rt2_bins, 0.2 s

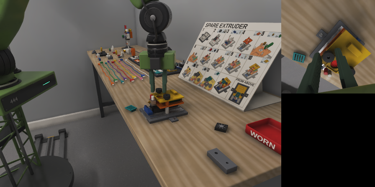R 772 -39 66, 0 0 -100, 100 -8 0, 29. Base. Camera 846 -644 317, -21 90 -38, 98 20 -7

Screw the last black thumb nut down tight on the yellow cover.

0 128 128 128 128 128 191 183 128 128 128
